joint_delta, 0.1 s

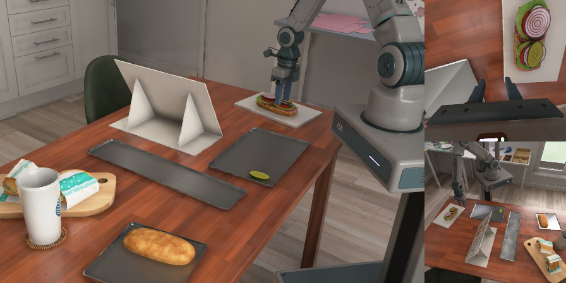R joints 82 41 15 116 -23 25 2, 216 -422 108, 1 0 -100, -78 -62 -1, 44. Torso joints 559. Base. Camera 800 1058 717, -20 -87 -45, -98 20 5

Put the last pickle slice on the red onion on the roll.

R437477484564499457545500 B500500500
